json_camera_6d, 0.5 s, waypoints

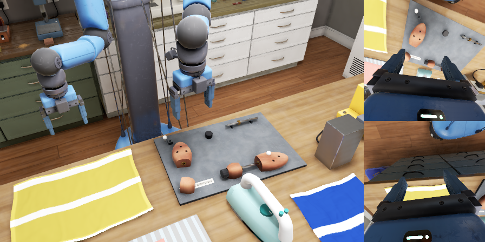R -361 10 978, 3 76 64, 87 -33 36, 94. L 30 -38 868, 3 76 64, 87 -33 36, 94. Base. Camera 733, -3 -76 -64
{"right": {"position": [-0.361, 0.010, 0.978], "rotation": [-0.485, -0.553, 0.678, 0.874, -0.332, 0.355], "gripper": 0.094}, "left": {"position": [0.030, -0.038, 0.868], "rotation": [-0.485, -0.553, 0.677, 0.874, -0.332, 0.355], "gripper": 0.094}, "base": [0.000, 0.000, 0.000]}

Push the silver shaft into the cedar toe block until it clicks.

{"right": {"position": [-0.360, 0.031, 0.996], "rotation": [-0.485, -0.553, 0.678, 0.874, -0.331, 0.355], "gripper": 0.094}, "left": {"position": [0.031, -0.016, 0.886], "rotation": [-0.485, -0.552, 0.678, 0.874, -0.332, 0.355], "gripper": 0.094}, "base": [0.000, 0.000, 0.000]}
